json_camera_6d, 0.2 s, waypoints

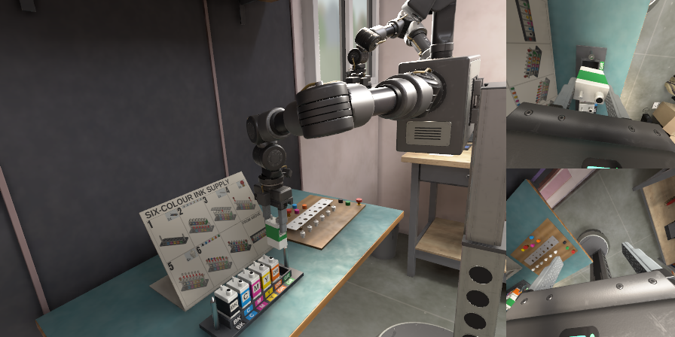R 496 -309 1486, 10 95 29, 89 -22 41, 110. L 65 164 912, 11 95 29, 64 16 -75, 51. Base. Camera 606, -10 -95 -28
{"right": {"position": [0.496, -0.309, 1.486], "rotation": [-0.453, -0.213, 0.866, 0.885, -0.218, 0.410], "gripper": 0.110}, "left": {"position": [0.065, 0.164, 0.912], "rotation": [0.759, -0.264, 0.595, 0.642, 0.156, -0.751], "gripper": 0.051}, "base": [0.000, 0.000, 0.000]}

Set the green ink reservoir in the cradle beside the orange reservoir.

{"right": {"position": [0.496, -0.308, 1.487], "rotation": [-0.453, -0.212, 0.866, 0.885, -0.219, 0.410], "gripper": 0.110}, "left": {"position": [0.065, 0.195, 0.920], "rotation": [0.714, -0.266, 0.647, 0.693, 0.139, -0.708], "gripper": 0.043}, "base": [0.000, 0.000, 0.001]}
